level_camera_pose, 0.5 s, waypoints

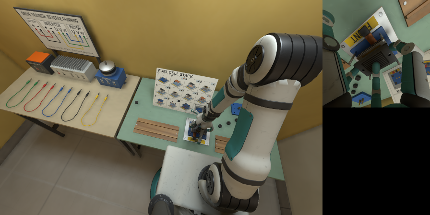R 263 823 348, 2 100 8, 23 -9 97, 144, tips 0 -119 127, 56 -16 147, 68 94 130, 2 -4 136, -55 -16 147. Base. Camera 909, 0 86 51, 100 0 0
R566706337502600508523491597144t500500500i500500500m500500500r500500500l500500500 B500500500

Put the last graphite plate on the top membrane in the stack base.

R566707337502600508523491597144t500500501i487501499m500501499l512502499
